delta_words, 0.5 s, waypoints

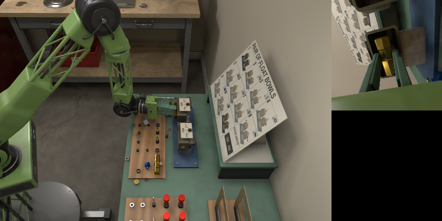R 55 894 795, 99 2 -15, -2 100 -1, 25. Base. Camera 1866, 1 75 67, 100 -1 0

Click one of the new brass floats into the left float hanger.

R right 12 close 9 B500500500
